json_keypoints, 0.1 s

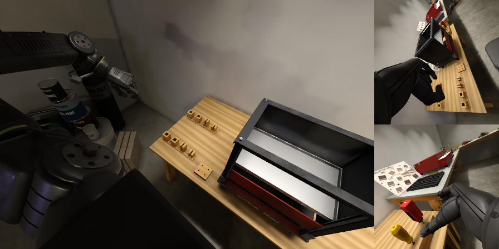R 359 -516 241, 90 5 -43, 5 -100 1, 81, tips 13 -10 103, 18 85 105, 3 89 105, -11 90 102, -24 87 86. L 311 516 489, 17 5 -98, -46 89 -4, 8, tips 14 -25 90, 14 -55 92, 5 -37 62, -8 -33 55, -18 -33 50. Base. Head 41 49. Camera 106 60 858, 50 43 -75, 66 -75 1
{"right": {"points": [250.1, -521.7, 291.6, 355.9, -466.1, 240.2, 361.2, -566.6, 240.8], "thumb": [12.6, -10.4, 103.3], "index": [17.7, 85.5, 105.4], "middle": [3.3, 89.5, 105.2], "ring": [-10.7, 90.1, 102.0], "little": [-23.6, 87.3, 86.1]}, "left": {"points": [290.2, 510.1, 606.8, 304.1, 528.5, 488.2, 317.1, 503.4, 489.2], "thumb": [14.1, -24.7, 90.4], "index": [14.5, -54.7, 92.0], "middle": [5.4, -36.6, 62.0], "ring": [-8.3, -33.3, 55.4], "little": [-18.1, -32.5, 50.1]}, "base": [0.0, 0.0, 0.000], "head": [0.720, 0.851]}

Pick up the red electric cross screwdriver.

{"right": {"points": [250.3, -523.5, 291.0, 356.0, -467.8, 239.4, 361.4, -568.2, 240.0], "thumb": [13.2, -10.6, 103.4], "index": [17.2, 89.4, 104.4], "middle": [3.2, 90.0, 105.7], "ring": [-10.2, 89.6, 102.6], "little": [-23.7, 88.4, 85.9]}, "left": {"points": [290.6, 507.7, 607.8, 304.1, 526.6, 489.2, 317.3, 501.2, 490.1], "thumb": [14.6, -24.3, 90.4], "index": [14.4, -54.5, 91.9], "middle": [5.4, -36.6, 62.2], "ring": [-8.4, -33.3, 55.6], "little": [-18.0, -32.5, 50.2]}, "base": [-5.7, 12.1, 0.018], "head": [0.717, 0.851]}
